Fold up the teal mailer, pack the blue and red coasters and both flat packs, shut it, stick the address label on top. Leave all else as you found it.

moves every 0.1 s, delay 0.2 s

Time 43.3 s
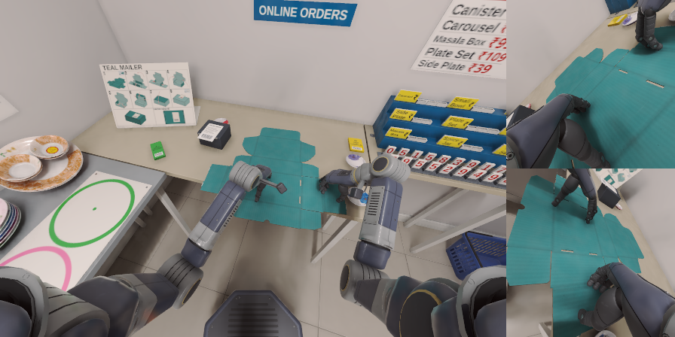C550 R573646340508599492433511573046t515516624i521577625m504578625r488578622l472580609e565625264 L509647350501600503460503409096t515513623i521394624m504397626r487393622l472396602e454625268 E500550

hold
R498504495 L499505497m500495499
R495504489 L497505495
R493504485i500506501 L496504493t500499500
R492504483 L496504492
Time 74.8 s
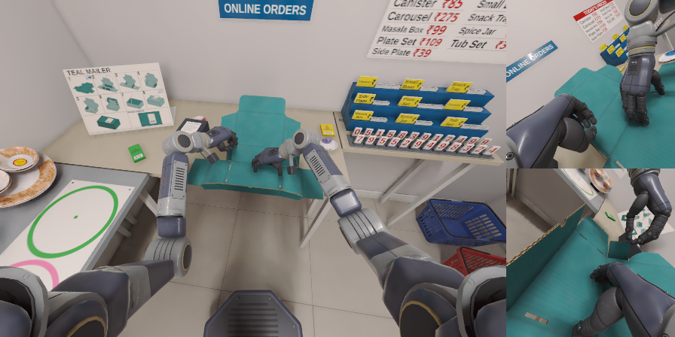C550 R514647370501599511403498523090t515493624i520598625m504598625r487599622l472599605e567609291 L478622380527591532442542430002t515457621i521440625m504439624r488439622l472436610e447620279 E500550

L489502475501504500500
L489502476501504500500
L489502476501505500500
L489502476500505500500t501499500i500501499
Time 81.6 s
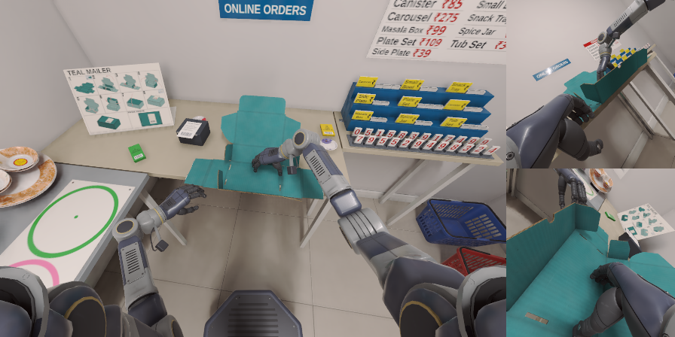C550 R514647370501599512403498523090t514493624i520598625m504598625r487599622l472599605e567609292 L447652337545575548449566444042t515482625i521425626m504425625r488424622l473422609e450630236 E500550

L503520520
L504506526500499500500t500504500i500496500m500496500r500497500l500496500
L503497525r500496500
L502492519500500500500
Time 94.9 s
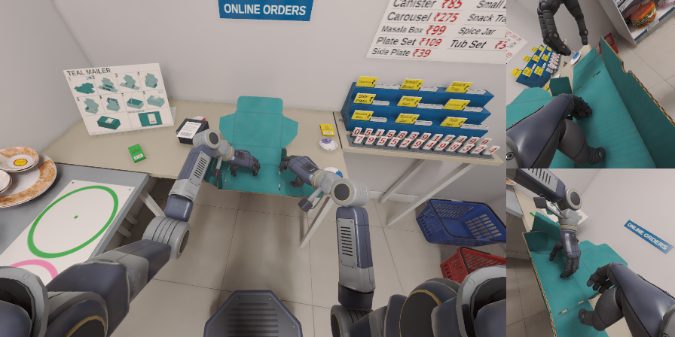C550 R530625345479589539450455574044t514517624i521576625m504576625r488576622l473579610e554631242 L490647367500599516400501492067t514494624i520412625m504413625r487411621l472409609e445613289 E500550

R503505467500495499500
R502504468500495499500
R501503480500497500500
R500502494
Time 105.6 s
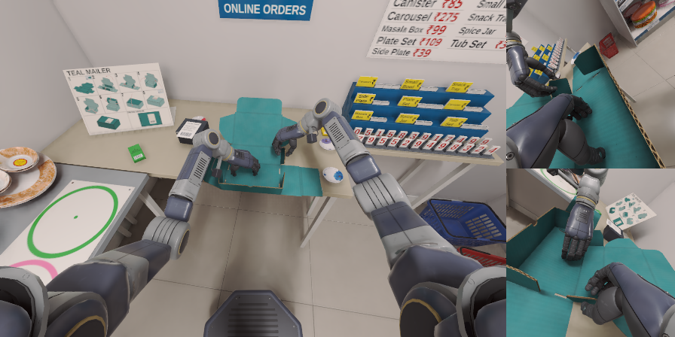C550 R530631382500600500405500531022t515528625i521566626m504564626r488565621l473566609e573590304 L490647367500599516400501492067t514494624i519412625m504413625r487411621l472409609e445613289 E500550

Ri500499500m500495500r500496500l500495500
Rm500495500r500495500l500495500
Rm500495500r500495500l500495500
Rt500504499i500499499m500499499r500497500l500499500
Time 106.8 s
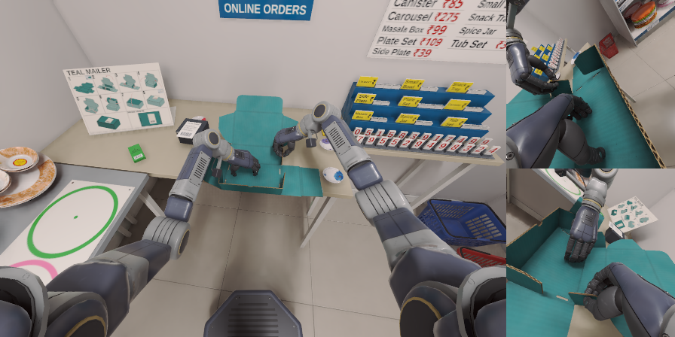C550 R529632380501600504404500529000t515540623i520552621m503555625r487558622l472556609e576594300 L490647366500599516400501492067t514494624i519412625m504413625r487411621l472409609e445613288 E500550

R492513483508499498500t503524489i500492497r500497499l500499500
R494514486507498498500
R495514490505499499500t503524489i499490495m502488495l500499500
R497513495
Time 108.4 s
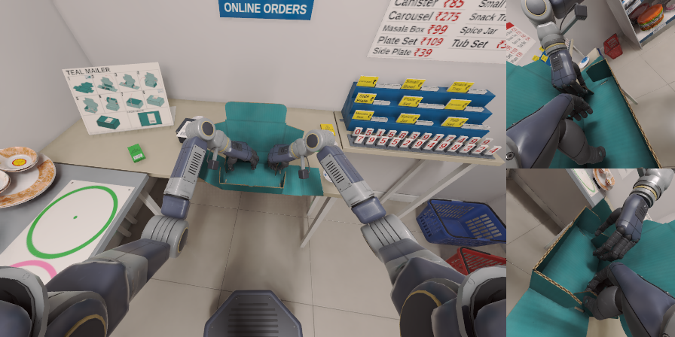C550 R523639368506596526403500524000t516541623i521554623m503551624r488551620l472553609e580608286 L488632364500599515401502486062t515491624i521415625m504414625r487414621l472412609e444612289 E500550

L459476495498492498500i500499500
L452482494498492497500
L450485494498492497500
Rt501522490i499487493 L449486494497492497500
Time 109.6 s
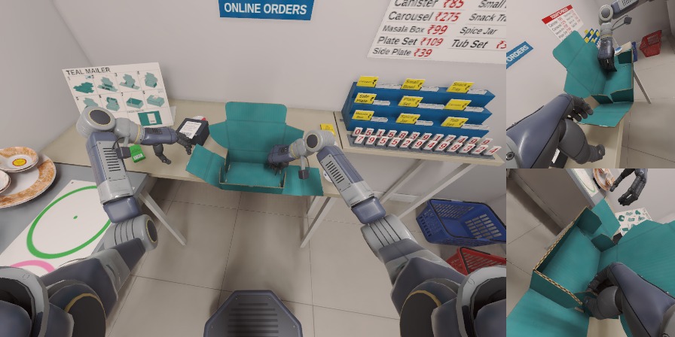C550 R523640368506596526403500524000t515541623i519554623m503551624r488551620l472553609e580608286 L431615360514598511416518448060t515491624i521416625m504415625r487415621l472413609e425611286 E500550

L496529499
L500510500501499500500
hold
hold
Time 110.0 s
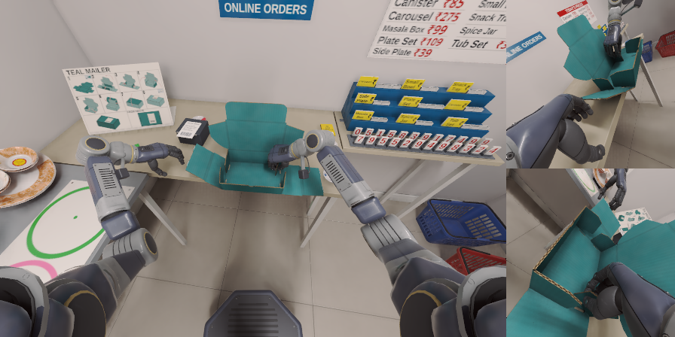C550 R523640368506596526403500524000t516540623i521553623m503550624r488551620l472553609e580608286 L423630360521597515424526441060t515491624i521416625m504415625r487415621l472413609e426616279 E500550

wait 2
L501499499
hold
L501499499
hold
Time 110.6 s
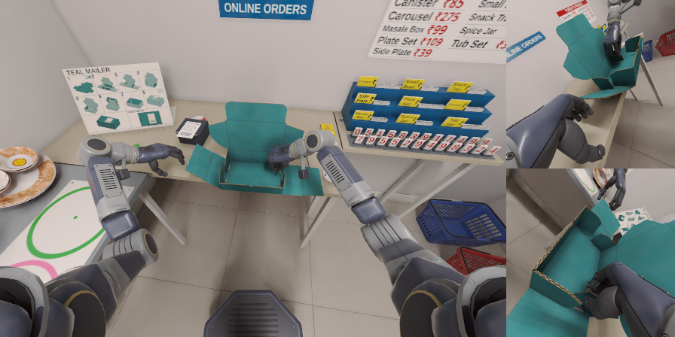C550 R523640368506596526403500524000t516540623i522553623m503550624r488551620l472553609e580608286 L423630360521597516424526441060t515491624i521416625m504415625r487415621l472413609e426616279 E500550

Rt499521491i498486493m502490495
hold
L508498499501500499500
L521494499502499498500
R503505501498500501500 L529491499503500498500
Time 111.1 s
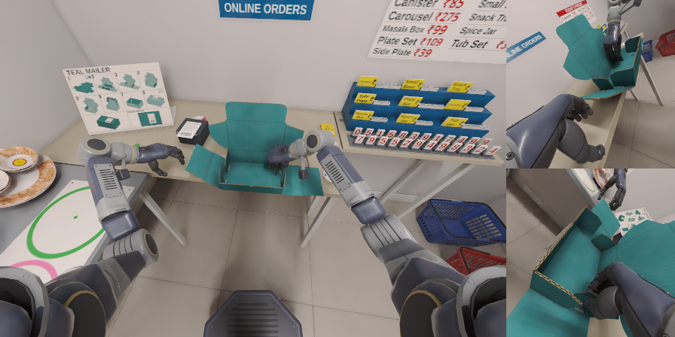C550 R523640368506597525403500524000t515540623i518553623m502550624r488551620l472553609e580608286 L423630360521597516424526441060t515491624i521416625m504415625r487415621l472413609e426616279 E500550

R503505501495500501500 L531488499504501497500
R503505501493500501500 L531487499505502495500i501499500
R502504501494500501500 L529486499506502495500
R502504500496500501500 L529488499506503495500
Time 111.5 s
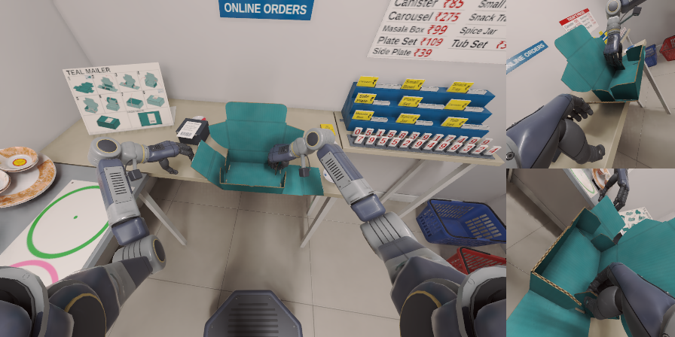C550 R523640368505597523403500524000t514540623i518553623m502550624r488551620l472553609e580607287 L434626360524595520425531442060t515491624i521416625m504415625r487415621l472413609e430619277 E500550

L530491499506504496500
Ri502485493m503489495 L529493500505507498500
L527496502505511501500
Rt499520491i502485492m501490495 L524498504505513503500
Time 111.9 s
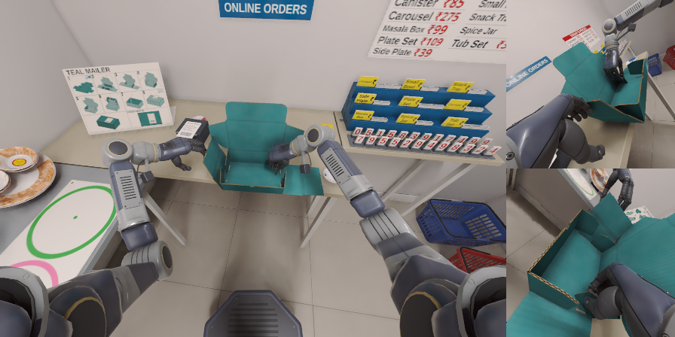C550 R523640368504598517403499523000t514540623i518553623m503550624r488551620l472553609e580606289 L449620360532590528424542451060t515491624i521416625m504415625r487415621l472413609e435621274 E500550

R501505499500500499500t499521491m498491496 L524499505505514503500i500499501
R501505499502500499500 L524499506505515502500
R501505499504500499500m501490495 L523500506505515502500
R501505498504500499500 L518500505503512502500i500497500
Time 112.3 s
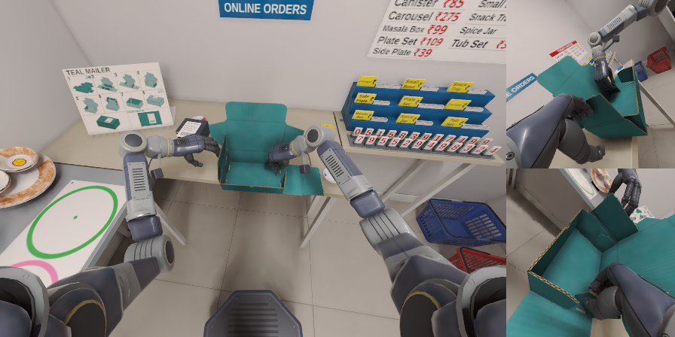C550 R523640368504598519403500523000t514540623i517552622m503550625r488551620l472553609e580606289 L460619362535590528415543470060t515491624i521416626m504415625r487415621l472413609e436620278 E500550

L510499502
L503500500501501500500i500495499
R501505499 Li500493499
hold
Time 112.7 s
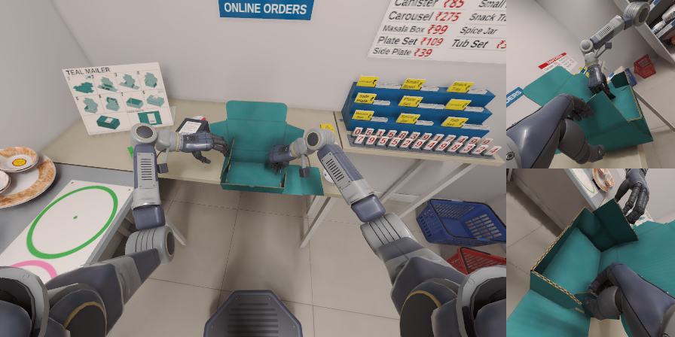C550 R523640368505597524403500523000t514539623i517552622m505550625r488551620l472553609e580607286 L466619364537589526410542484059t515491624i521419626m504415625r487415621l472413609e436616283 E500550

L503503500500501496500t500499500m500501500r500501500l500501500
L508508502501503490500i501494500
L511511503502504486500
L512513503502505484500i501494500
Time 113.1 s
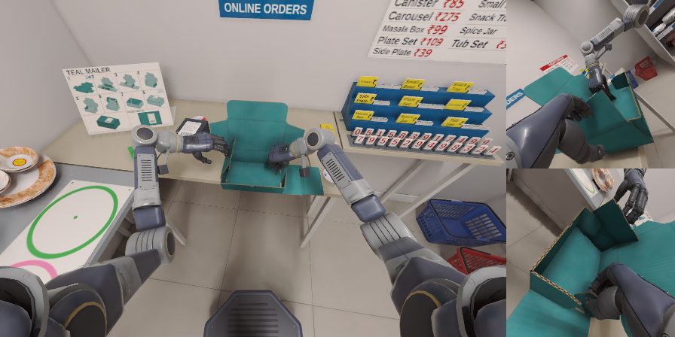C550 R524640368505597523403500523000t514539623i517552622m505550625r488551620l472553609e580607287 L467620364542587526412546486059t515491624i521418625m504416625r487415621l472414610e436616283 E500550

L513513503501505486500t500499500i500498500m500501500r500501500l500501500
L512512503500505490500
L510511502499504497500i500501501
L508510502498504508500
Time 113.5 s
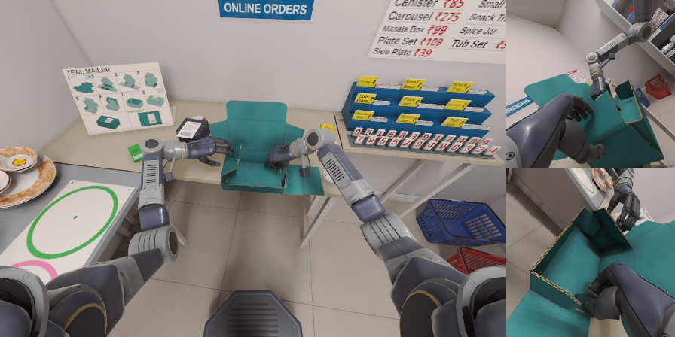C550 R524640368505597523403500523000t514539623i517552622m505550625r488551620l472553609e580607286 L472625365561575524424564494059t515490624i521415625m504417625r488416621l472415610e438617283 E500550

L507508502497504515500t500497500i500502500r500502500l500501500
L506508502497504517500t500491500i500505500m500502500
L505508501497504517500t501483498i500509499m500504499r500504500l500503500
Rt501520492i503485492m500490494 L504509501497504517500t501483498i500509500m500505500r500505500l500504500
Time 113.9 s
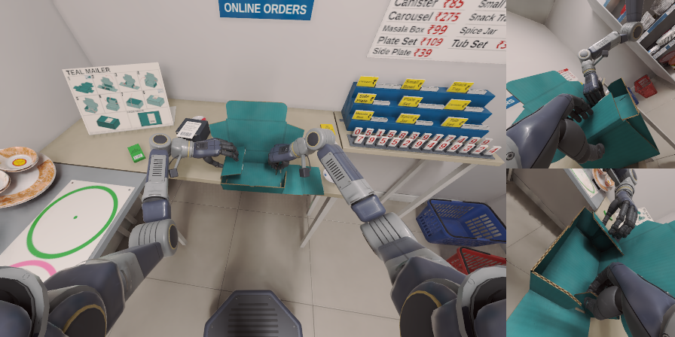C550 R524640368505597524403500523000t514539623i517552622m505550625r488551620l472553609e580607287 L475629366553583517416554497056t515488624i521416625m504417625r488417621l472416610e438614287 E500550

L504511502498504516500t500490499i500508500l500504500
L504516502498504517500t499496500i500506500m500502501r500504500l500504500
L504521502497503518500
L503527501497502519500t500496499i500508500m500503500r500503500l500503500
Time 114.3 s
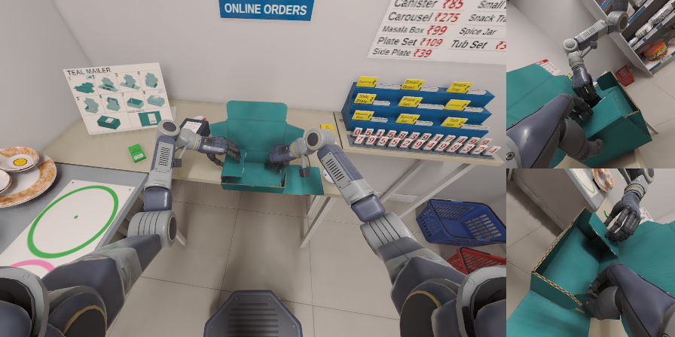C550 R524640369506597524403500523000t513539623i517552622m502550625r488551620l472553609e580607287 L475630367537592513407537501049t516482624i521417625m504419625r488422621l472420610e438609292 E500550

R500505500499500500500 L502531501497500517500m500504500
L501532501497499513500t500495499i500509501m500504501
Lt500494499i500510501
Lt500492499m500504501
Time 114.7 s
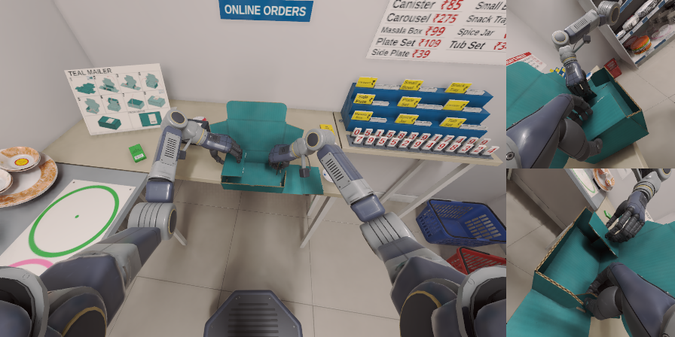C550 R524640370506597524403500524000t513539623i517552622m502550625r488551620l472553609e580608289 L475629369521597511402521505048t516481624i521416624m504420624r488426621l472424610e438606297 E500550

Lt500491499i500511501
L500531500498499506500t500493499i500510501
L499527500497498499500t500498500i500508501m500502501r500497500l500497500
L498522501497498494500t500508500i500501501m500496501r500491500l500491500
R499505501 L497516501498498493500t500511500i500499501m500495501r500489500l500490500
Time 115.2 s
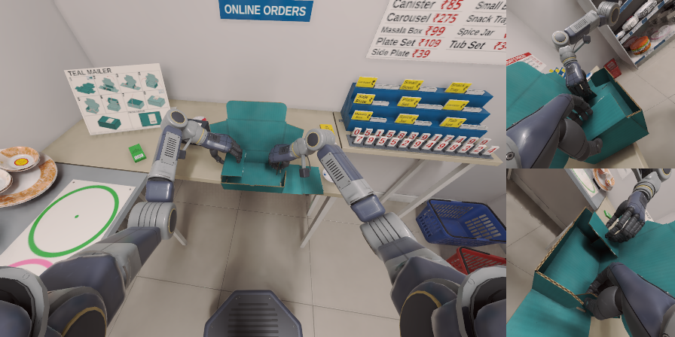C550 R524640370506597524403500524000t513539623i517552622m502550625r488551620l472553609e580608288 L475629369523597511403523505047t516480624i521416624m504420624r488426621l472424610e438606297 E500550

L496511501499498494500t500511500
L496505501499498495500t500505500m499497502r500497500
L494501501499497494500
L493498501500497493500i500503500
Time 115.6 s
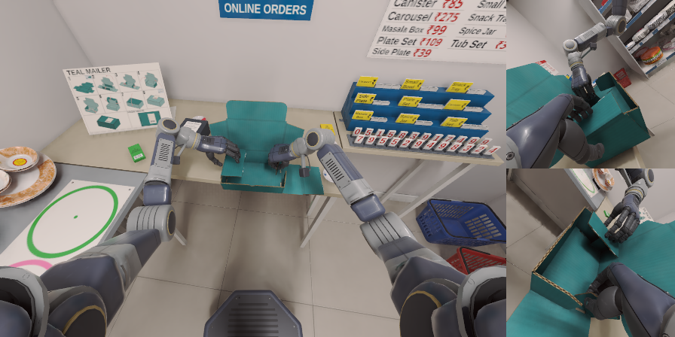C550 R524640369506597524403500523000t513539623i517552622m502550624r488551620l472553609e580607287 L474630368539592509408539503061t515490624i521413625m505415624r488415621l472413610e437607294 E500550

L494497501t500494500i500505500m500505500r500505500l500504500
L498501500500499503500i500505500
L502504499500499507500i500505500m500505500r500504500
L503505499500499508500i500502500m500501500r500502500l500501499
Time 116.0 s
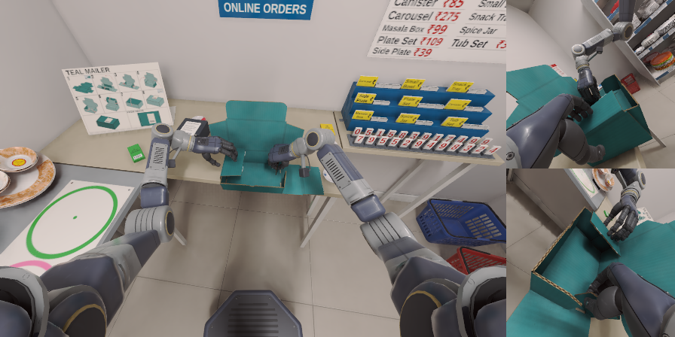C550 R523640368505597523403500523000t513539623i517552622m502550624r488551620l472553609e580607286 L472630368547588510412547500061t515490624i521415625m504414626r488416621l472414610e436607293 E500550

L504506499500500508500t500489499i500506499m500504499r500502500l500502500
L505507499499500508500t501479497i500512499m501507499
L506509498499501508500t502473494i500516499m501509499l500501500
L506511498499501508500t500509501i500503501m500503501
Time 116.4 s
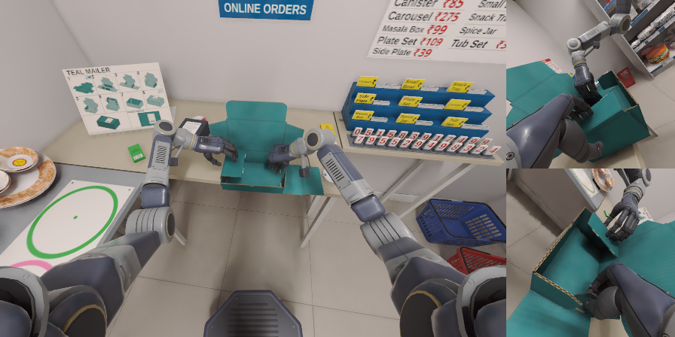C550 R523640368506597523403500523000t513539623i517552622m502550624r488551620l472553609e580607287 L472630368539591511408539500054t515485624i521417625m504417625r488420621l472418609e436608293 E500550

L507514497499502510500t499506502i500500501m500499501r500504500l500504500
L508517497499503512500t499511502i501503501m500502501r500502500l500501500
L507521497498503512500t500501500i501500500m500500501r500503500l500503500
L506525497498502512500t501492499i501503501m500502500
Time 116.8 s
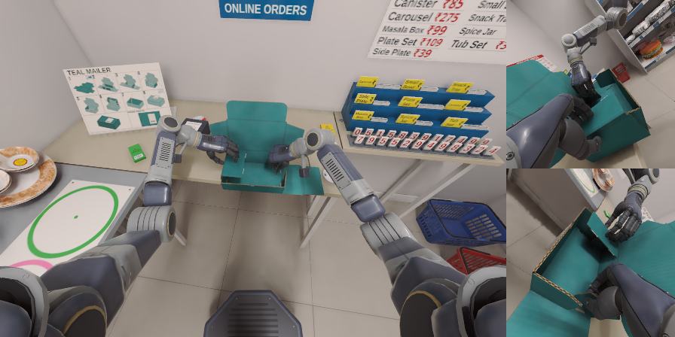C550 R524640369506597524403500524000t513539623i517552622m502550624r488551620l472553609e580607287 L474630369530595511405530501042t515479624i520421625m504422625r488422621l472420609e437607295 E500550

L505528497498501512500t501484497i501506500m500503499
L503531497498501511500t501482496i501507501m500503500r500503500l500502500
L502533497497500510500t501486497i501505501r500502500
L502533497497500509500t501488498r500502500l500502500
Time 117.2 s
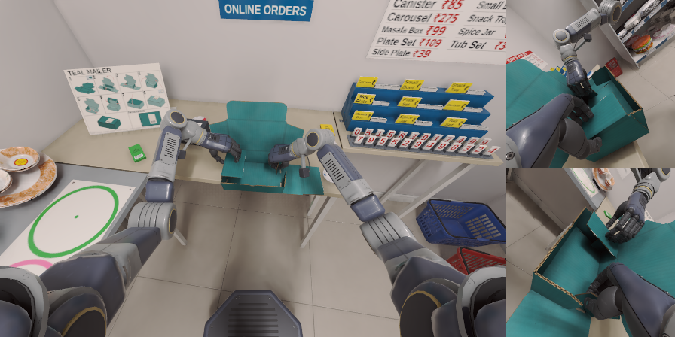C550 R524640369506597524403500524000t513539623i517552622m502550624r488551620l472553609e580607288 L475629369521597511402521503039t515478624i520424623m504424624r488425622l472423609e438605297 E500550

Lt501490498i501504502m501502501
Lt501492498i501503502m501501501
Lt500493499i501502502
L501531497497500504500t500495499i501501502m500500501
L500526497497500498500t500500499i501499503m500498501r500497500l500497500
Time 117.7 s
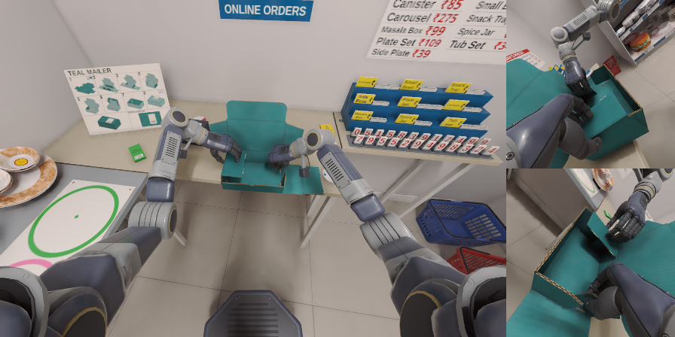C550 R524640370506597524403500524000t513539623i517552622m502550624r488551620l472553609e580607288 L475629370519597511402519504039t515478624i520424623m504424624r488427621l472425609e438605297 E500550

L499521497497500493500t500509500i501495502m500494501r500490500l500490500
L499516498498500491500t500513500i502492502m501492501r500488500l501490500
L498511498499499492500t500512501i502491502m501492501
L496505499499499493500i502493502m501494501l500497500
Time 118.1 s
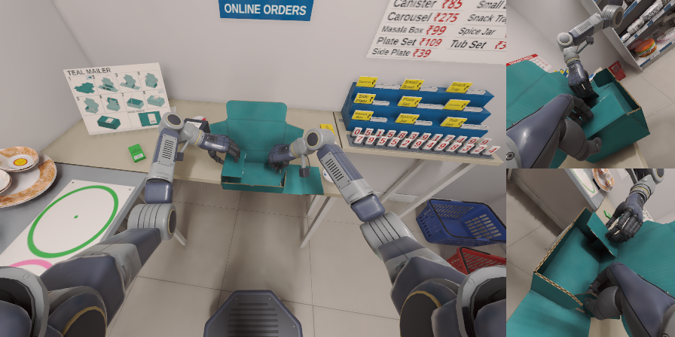C550 R524640369506597524403500523000t513539623i517552622m502550624r488551620l472553609e580607288 L474630369530595510405530503043t515480624i519423624m503422624r488423622l472421610e437606296 E500550

L494499499500499493500t500502500m500496501l500498500
Rt500521491m503490494 L493495500500498493500m500498501
L494497500t500495500i500508500m500504500r500505500l500504500
L498501500500499502500t500495500
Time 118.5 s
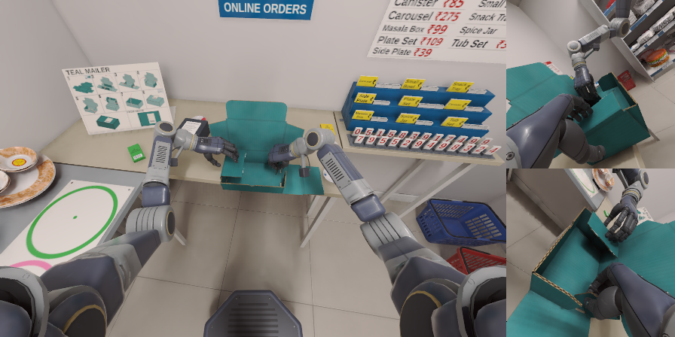C550 R523640368505597523403500523000t513539623i517552622m502550624r488551620l472553609e580607287 L473630368543590510410543501064t515492625i521412626m504413625r488415621l472413609e436607293 E500550

L502504500500499506500t500495500i499508499m500505499l500504500
L503505499500500508500i499503499m500505500
L504505499500500508500t500501500i499500500m500501500r500501500l500501500
L506506499499500507500t500493499i500504500m500502500r500501500
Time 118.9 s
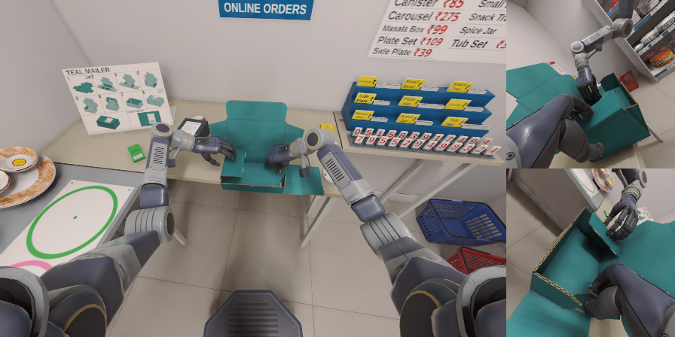C550 R523640368506597523403500523000t513539623i517552622m502550624r488551620l472553609e580607286 L471630368544589510410544499056t515487624i522417626m504416625r488419622l472417609e436608293 E500550

L507508498499501508500t501482497i500509499m500505499
L508509498499502508500t502473494i500515498m500507499
L508512497499502509500t501484497i500512499m500506500r500502500l500502500
L508515497499503511500t499511502i501502501m500501502
